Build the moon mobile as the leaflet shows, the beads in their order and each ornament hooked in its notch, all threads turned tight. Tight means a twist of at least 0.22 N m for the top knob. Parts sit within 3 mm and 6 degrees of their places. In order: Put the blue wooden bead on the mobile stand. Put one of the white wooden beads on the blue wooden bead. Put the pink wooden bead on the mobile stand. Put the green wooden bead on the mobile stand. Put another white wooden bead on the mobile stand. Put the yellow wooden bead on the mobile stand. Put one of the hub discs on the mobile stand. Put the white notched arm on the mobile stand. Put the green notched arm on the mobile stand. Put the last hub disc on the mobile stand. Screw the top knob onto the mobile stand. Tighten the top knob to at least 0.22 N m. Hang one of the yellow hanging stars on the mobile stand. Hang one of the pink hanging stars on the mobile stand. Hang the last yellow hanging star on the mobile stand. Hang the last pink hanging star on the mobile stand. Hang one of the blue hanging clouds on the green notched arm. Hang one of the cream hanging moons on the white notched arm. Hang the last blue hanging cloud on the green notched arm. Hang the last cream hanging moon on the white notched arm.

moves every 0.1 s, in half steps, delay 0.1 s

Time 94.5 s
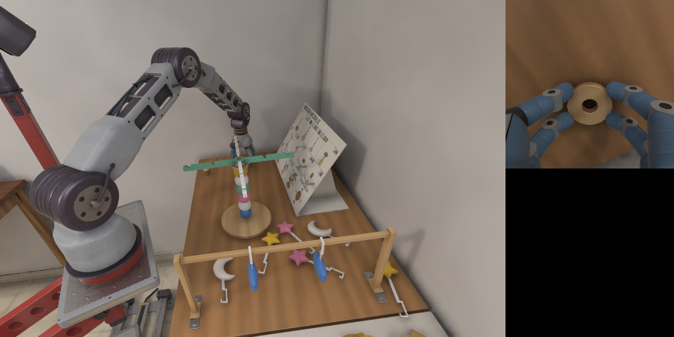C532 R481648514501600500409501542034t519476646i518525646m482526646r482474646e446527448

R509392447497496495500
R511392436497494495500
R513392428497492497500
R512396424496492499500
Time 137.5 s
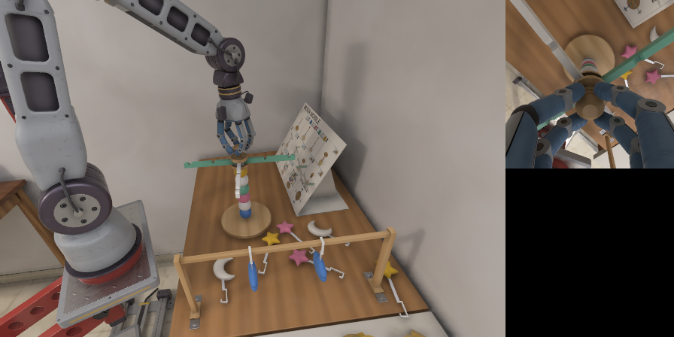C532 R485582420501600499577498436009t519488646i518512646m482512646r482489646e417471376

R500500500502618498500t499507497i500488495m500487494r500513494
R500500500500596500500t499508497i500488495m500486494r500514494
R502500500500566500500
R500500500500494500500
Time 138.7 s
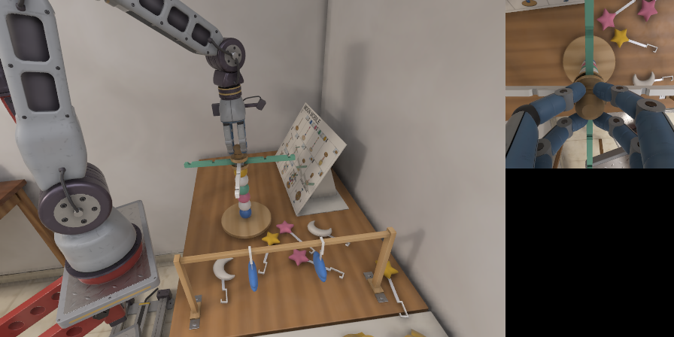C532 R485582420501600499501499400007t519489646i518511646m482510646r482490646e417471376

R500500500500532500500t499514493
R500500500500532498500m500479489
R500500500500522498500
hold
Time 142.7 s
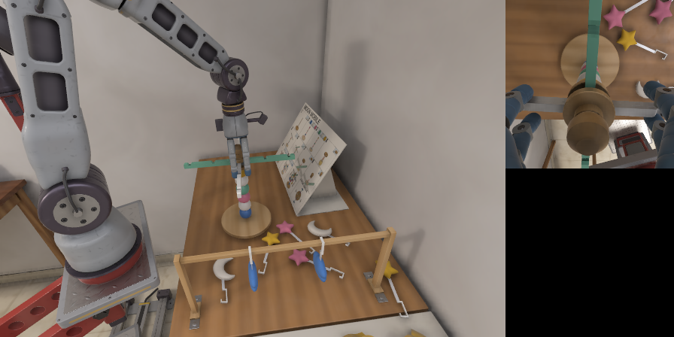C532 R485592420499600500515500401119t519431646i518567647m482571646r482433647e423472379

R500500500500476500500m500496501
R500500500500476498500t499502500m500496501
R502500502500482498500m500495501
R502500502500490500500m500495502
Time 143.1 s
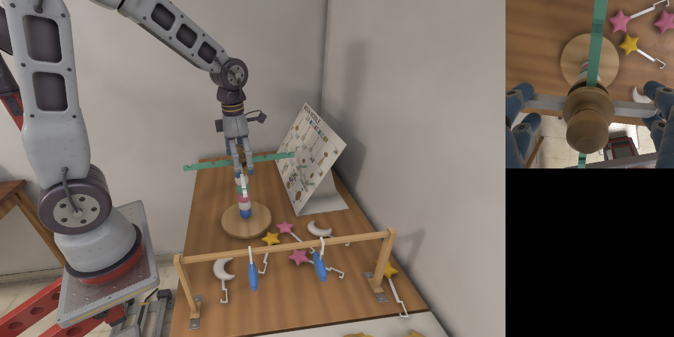C532 R485592420500600500526500404118t520432646i518567647m482569646r482433647e422472379

R500500502500502500500t498502501
R500500500500514500500m500494502
R500500500500518500500t498501501
R500502500500518500500
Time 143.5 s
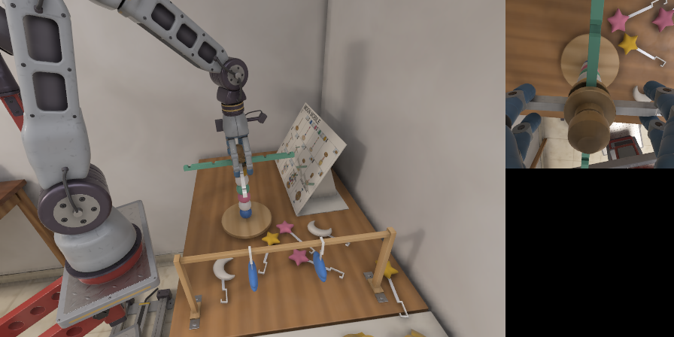C532 R485592420500600500519500402117t518434647i518567647m482565647r482433647e422472379

R500500500500512500500m500501500
R500500500t501499500m500503499
hold
hold
R500490500
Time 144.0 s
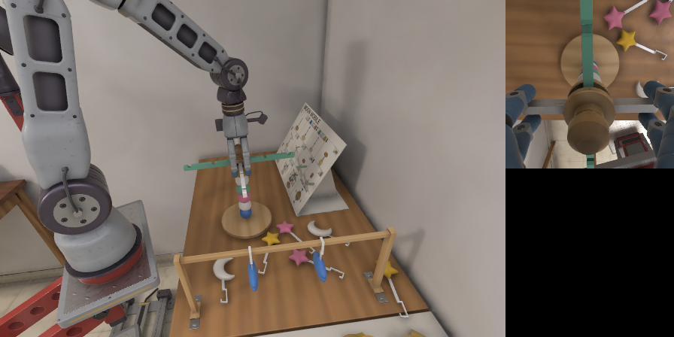C532 R485592420500600500512500401118t518433647i518567647m482566647r482433647e422472379

R500478500t500502500i500498500m500499500r500502500
R500454498t500505499i500495500m500495500r500505500
R503434497498498500500t500509499i500492500m500492500r500509500
R510418490496496499500t500510500i500490500m500490500r500510500
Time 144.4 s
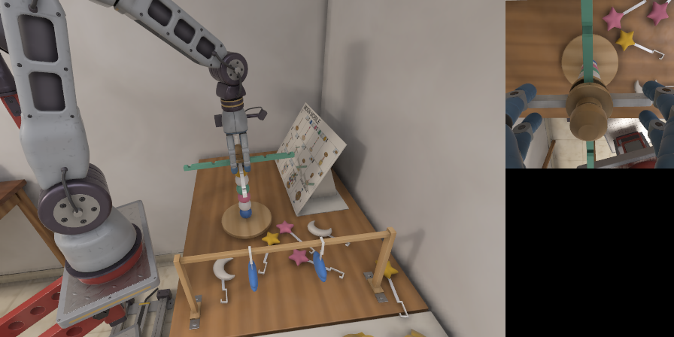C532 R485588420500600500512500401113t519435647i518564647m482565647r482435647e420471377

R519418482493492497500t500508500i500489500m500489500r500511500
R531434465489484498500t500506500i500489500m500489500r500511500
R544460450485478499500t500505500i500488500m500488500r500512500
R554498439482476502500t500505500i500488495m500488496r500512495
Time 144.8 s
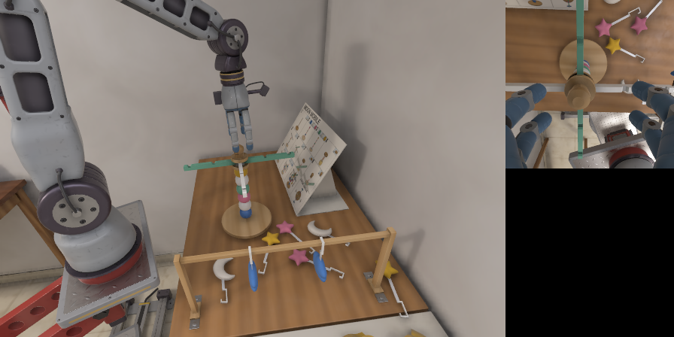C532 R489571416502600496519496402090t519446647i518552647m482552647r482448647e415470373

R556530435482474504500t500507500i500488491m500488491r500512491
R554558437482474512500t500508499i500489487m500489487r500511487
R546568439483474518500t500509495i500490488m500490487r500510488
R541578442487476523500t500509492i500490492m500490492r500510492
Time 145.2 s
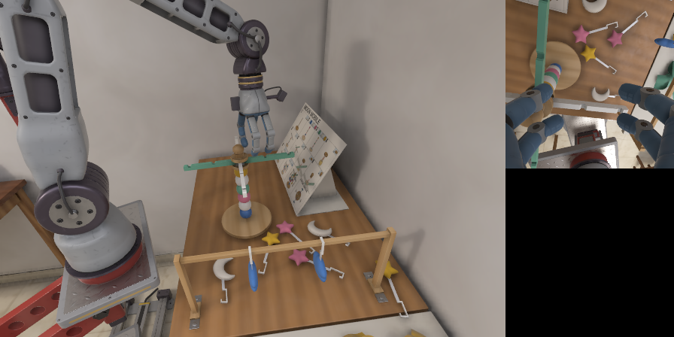C532 R500575403499599484537486408066t519454646i518536638m482537639r482464638e424472376

R535580443489476527500t500509489i500490497m500490497r500510497
R529586445491478533500t500509488i500494499m500494499r500506499
R522588448491478535500t500509492i500495500m500495500r500505500
R513590448491480537500t500508496i500497500m500497500r500503500
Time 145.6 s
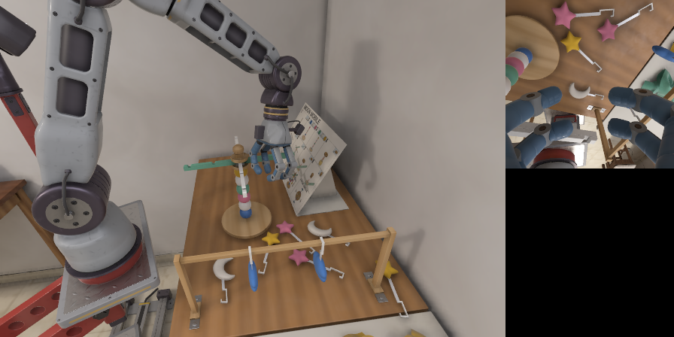C532 R507592390483595475555488417043t519466635i518525631m482525631r482475631e444479380

R506592450491478535500t500507499
R497592449492476530500t500506500
R487588448493476524500
R477586448491474516500
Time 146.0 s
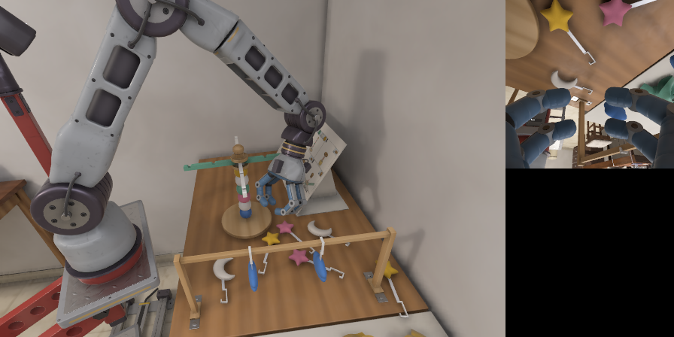C532 R507613378464586464570500429030t519476631i518522631m482523631r482478631e467494382

R469586449488470509500t500501500
R461584453484464503500
R460584457484460499500
R462580465482460502500
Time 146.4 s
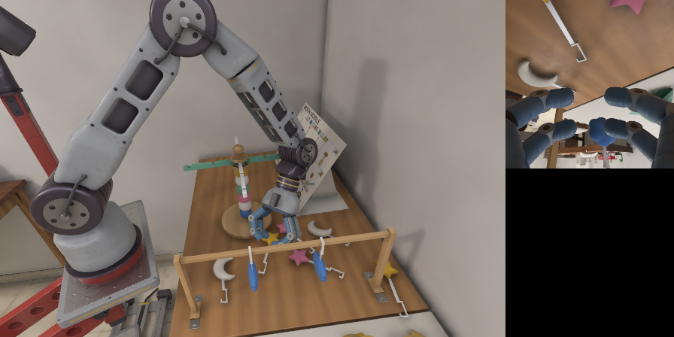C532 R502629368466580451583500444028t519478631i518522631m482523631r482478631e473500385

R467576472483462506500
R478558482486470509500
R486538493490480508500
R496520499
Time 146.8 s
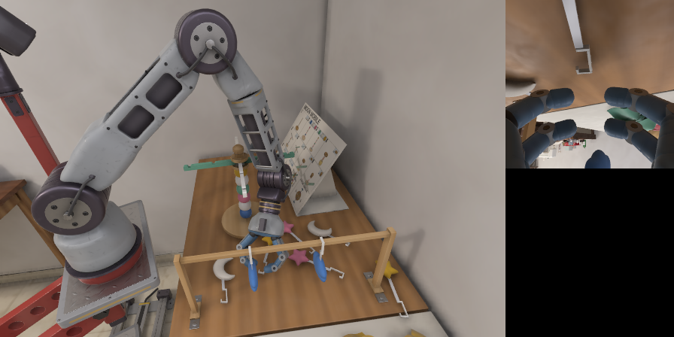C532 R495644361479572434595500469028t519478631i518522631m482522631r482478631e480511393

hold
R500500498500500500500
hold
R500500500
R500504502
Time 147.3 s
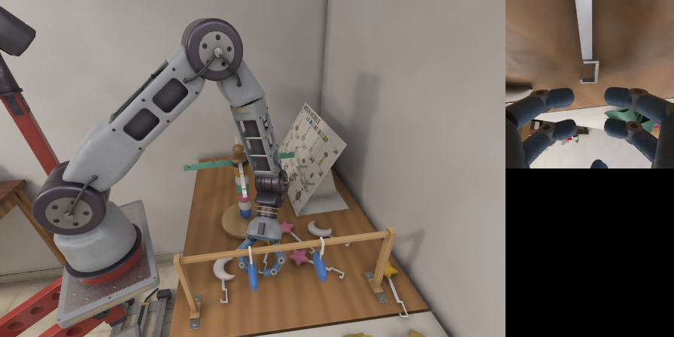C532 R495646361479570432596500471028t519478631i518522631m482522631r482478631e481512394

R500510502
R500516502
R501520504t500501500i500498500m500498500r500502500
R500520502t500505500i500495500m500495500r500505500
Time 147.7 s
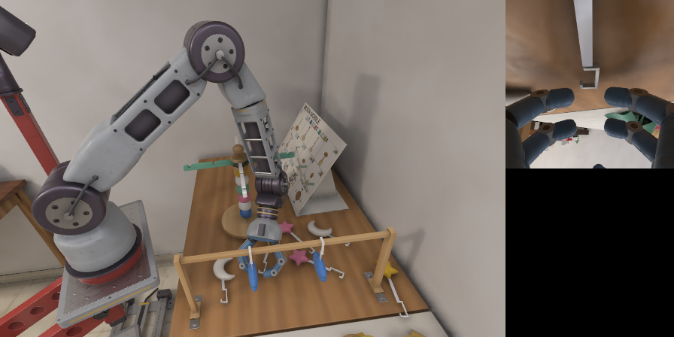C532 R495648361479570432596500471028t519478631i518522631m482522631r482478631e482514394

R500514500i500495500m500495500r500505500
R500506500i500495500m500495500r500505500
R500502500t500503500i500495500m500495500r500505500
Ri500495500m500495500r500505500
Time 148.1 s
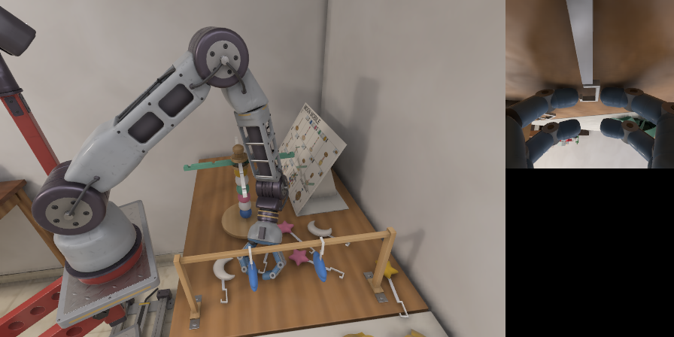C532 R495651362479570432596500471019t519482631i518518631m482518631r482483631e483516395

Rt500503500i500495500m500495500r500505500
Rt500498500i500501500m500495500r500505500
Ri500501500m500495500r500505500
Rm500495500r500505500
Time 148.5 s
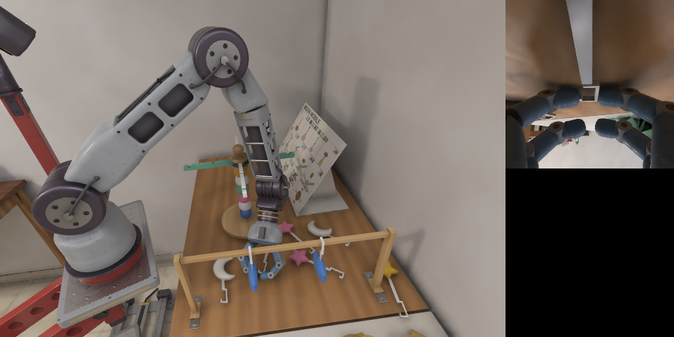C532 R495651362480571432596500471015t518484631i518514631m482512631r482488631e483516395

Rm500495499r500505499
Rt500501500i500499500m500499499r500501499
Rt500502500i500498500m500499499r500501499
hold
Rt500502500
hold
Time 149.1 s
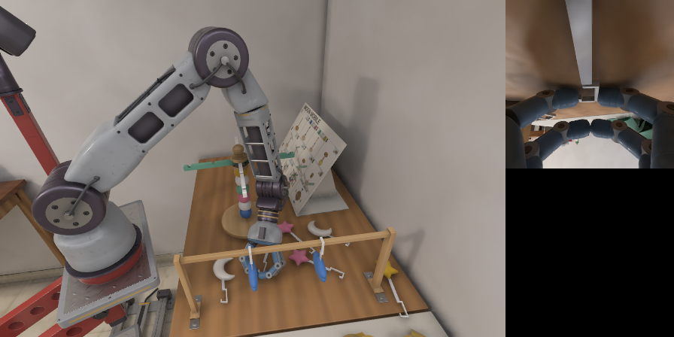C532 R495651362480571432596500471015t518484630i518514630m482508630r482493630e483516395

hold
R500494500
R500484500502498500500
R504464501506498499500
R509444502511500496500i500498499
R515426505521502493500
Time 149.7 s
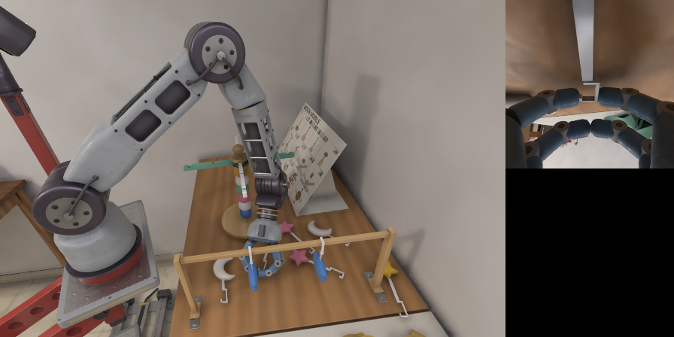C532 R495647362480572433596500472015t518484630i518515631m482508630r482493630e481512394

R518418508527500492500
R521412510531500491500
R522412509531500491500
R522414508531500491500
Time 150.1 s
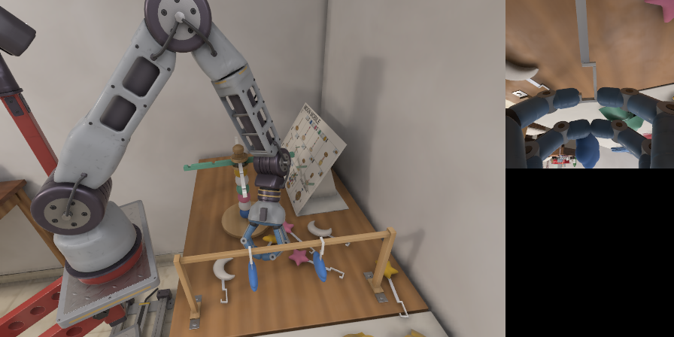C532 R500629364485585450596500472015t518484631i518514631m482508630r482493630e463491382

R520426508529500492500
R515444505521502493500
R511464504514502497500
R505482503506500499500
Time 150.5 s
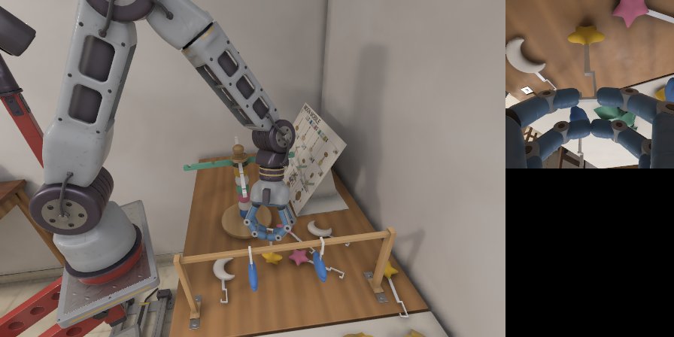C532 R503616366490593465596500472014t518484630i518514631m482508630r482493630e453483376

Rt500502500m500498500r500501500
hold
hold
R511490504t500503498i500495498m500497498r500503498
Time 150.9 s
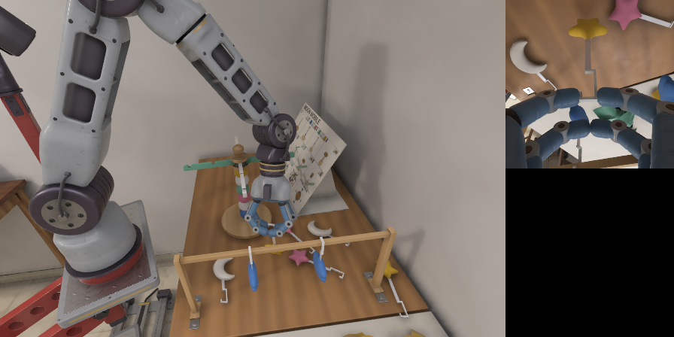C532 R504614366490594467596500472014t518484631i518514631m482507631r482493630e451482375

R524476509500496500500
R541456522498490500500t500504498m500497498r500504498
R555440535494486501500t500503499
R562432550492478502500
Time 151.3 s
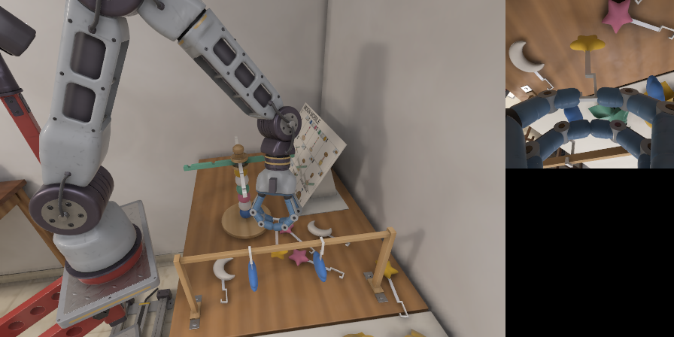C532 R508609368491594466597500475013t518485631i518514631m482506630r482493630e450482375

R559430563492472502500
R551432575493474497500
R544434583494478493500
R540442590497488488500
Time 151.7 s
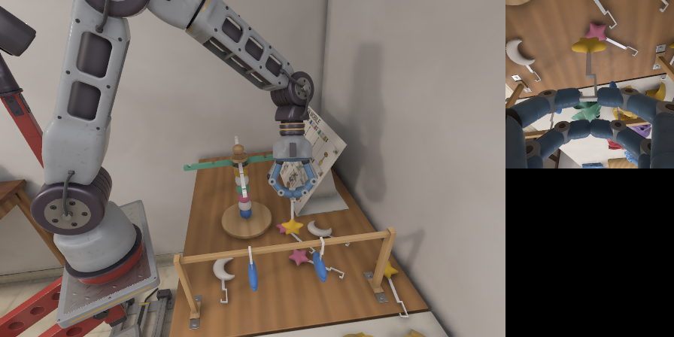C532 R521595381497592461600499491013t518485631i518514631m482506630r482494630e450482381

R537450594501496484500
R534464601501500485500
R529478606500500492500
R522496610496496499500
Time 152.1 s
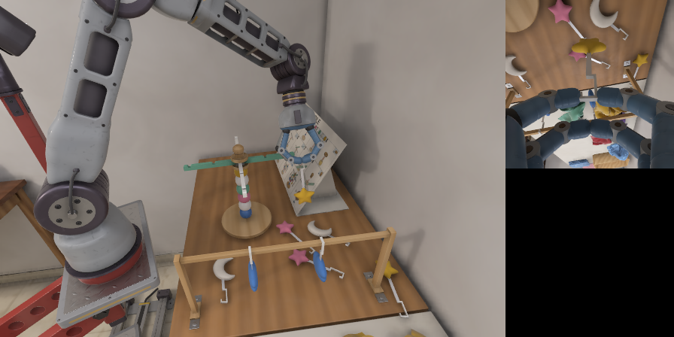C532 R530583403509591460599489497013t518485631i518514631m482506630r482494630e450485391

R507506611493492504500
R484514606491488506500
R457516593490488508500
R428516573492488510500
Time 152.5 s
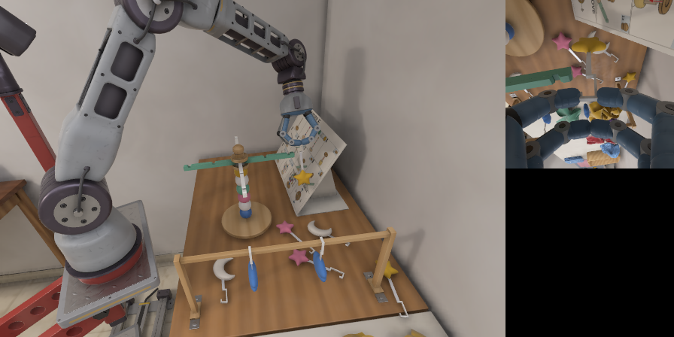C532 R529584425509589455600492504013t518485631i518514631m482506630r482494630e453492404

R409516554494490510500
R395508533495494507500
R389508518497496505500
R391504505498498502500
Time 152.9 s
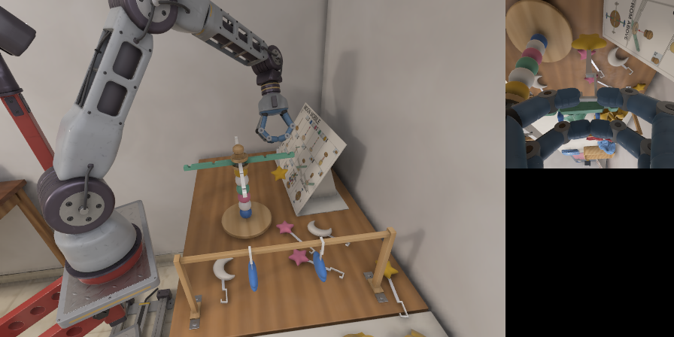C532 R509587435507587451599498510013t518485631i518514631m482506630r482494630e444488407

R400502499498500502500
R423500496t500504498i500495499m500497499
R450500496i500496499r500503499
R477500499500500502500
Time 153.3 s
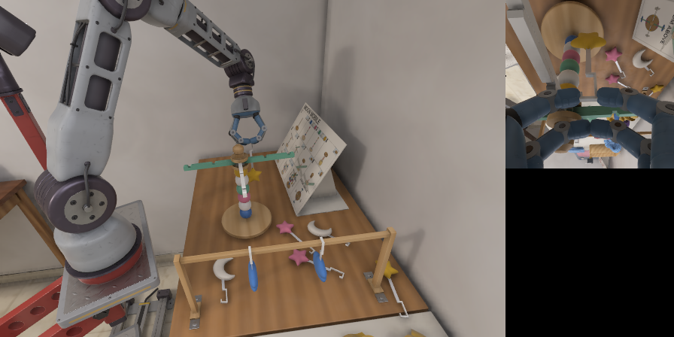C532 R491588435507587451599498511013t518485631i518514631m482506630r482494630e435483405

R492500500t500503498i500495498
hold
hold
R494500499500502498500t500504498i500494497m500496498r500504498
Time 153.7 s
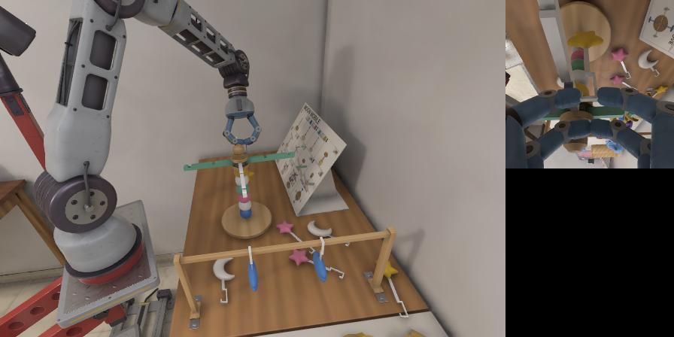C532 R489588435506587451599499511013t518485631i518514631m482506630r482494630e434483405

R485500497499504496500t500506497i500491495m500493496r500507496
R479502496t500507496i500489494m500491495r500509495
R476504495499502496500
R479506496t500507496i500489495m500491495r500509495
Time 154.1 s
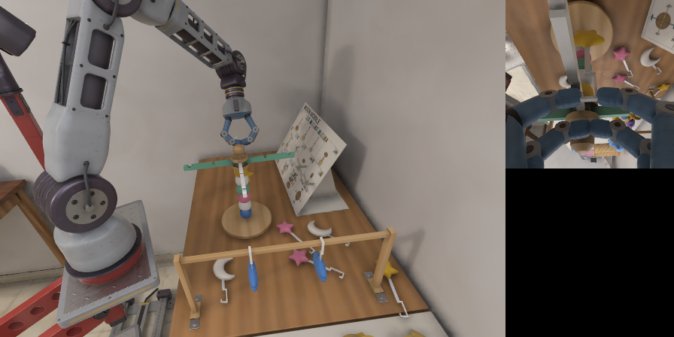C532 R486588435507586450600497509012t518486630i518514631m482506630r482494630e433482404

R485510499
R494516501
R498518500
R500516500
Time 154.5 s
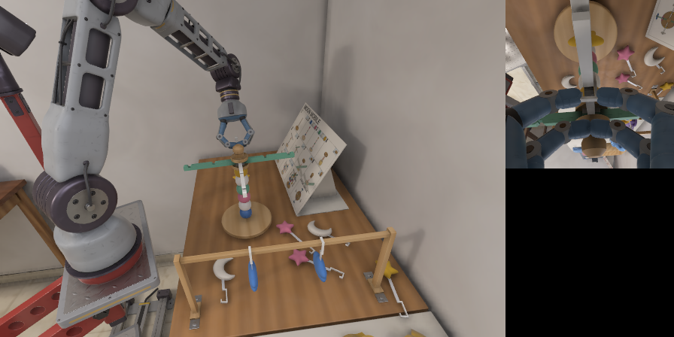C532 R483590434508586450600496509012t519486630i518514631m482506630r482494630e431482404

R500512500t500505497i500491496m500493496r500507496
R500508500t500502499i500497499m500497499r500503499
Rt500499500i500500501m500501500r500499500
Ri500501500
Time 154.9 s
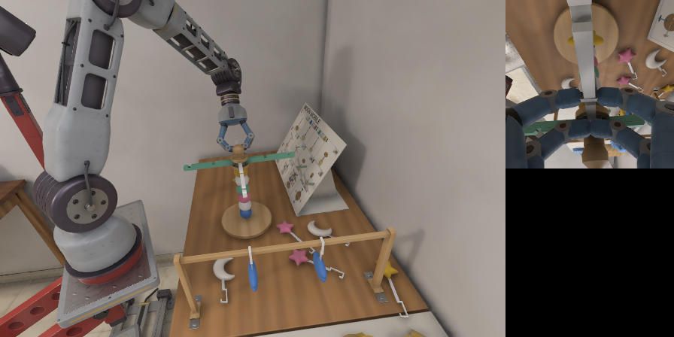C532 R483593434508586450600496509013t519485630i518514631m482506630r482494630e432482405

Rt500499500
Ri500501499m500501500r500499500
Rt500497499i500503499m500503499r500497499
Rt500493500i500507499m500508500r500492500
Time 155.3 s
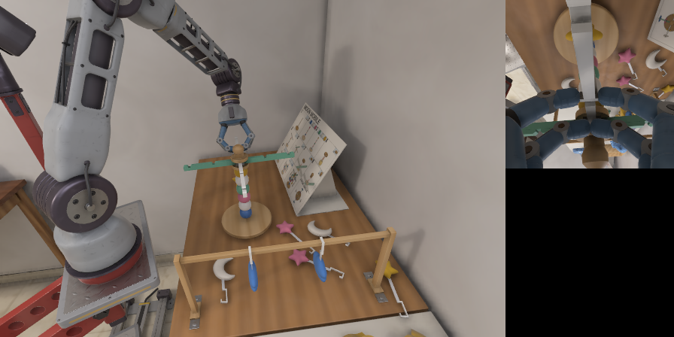C532 R483593434508586450600496509016t519484631i518516631m482508631r482492630e432482405

Rt500491500i500509499m500514500r500486500
Rt500495501i500506500
Rt500499500i500502500
Rt500502500i500499500
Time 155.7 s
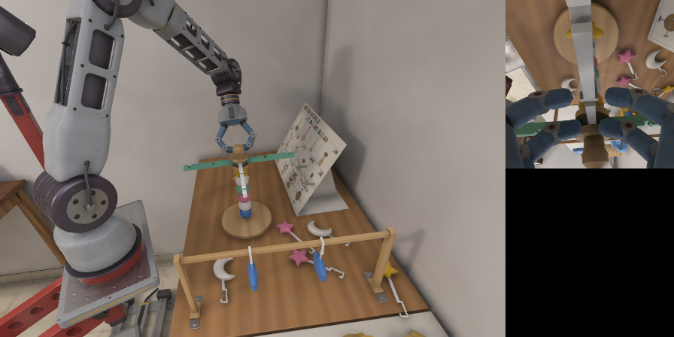C532 R483593434508586450600496509032t519476630i518523630m482519630r482481630e432482405

hold
hold
hold
hold
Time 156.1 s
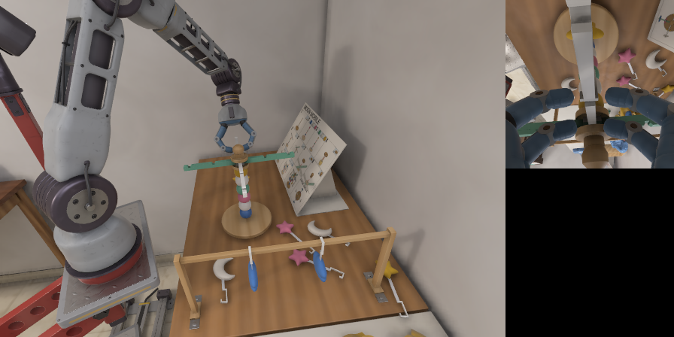C532 R483593434508586450600496509029t519478630i518523630m482522631r482478630e432482405

hold
R500492502
R499482506
R499468504
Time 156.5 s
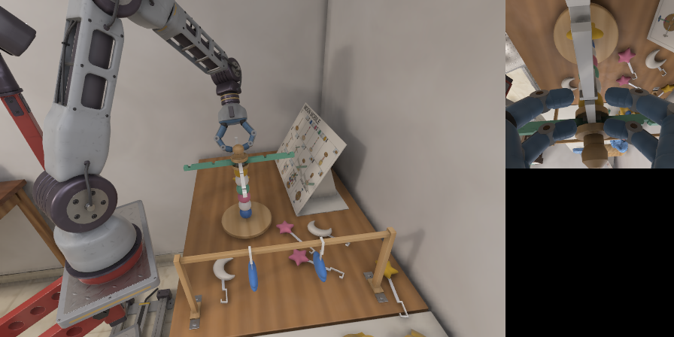C532 R483592435508586450600496509029t519478630i518522630m482522631r482478630e432482405

R498460502
R501460496
R501470494
R501482494
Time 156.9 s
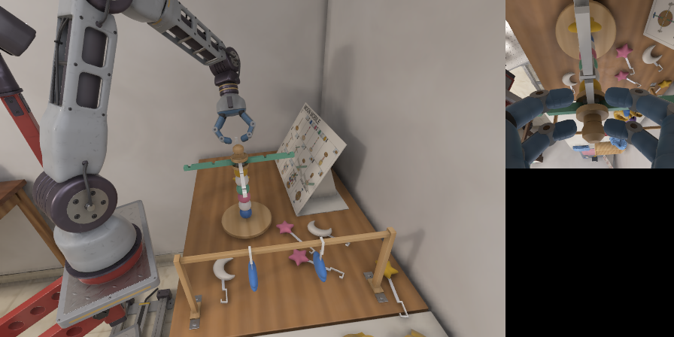C532 R483583434508586450600496509029t519478630i518522630m482522631r482478630e429480402

hold
hold
hold
B499497503
B495489511
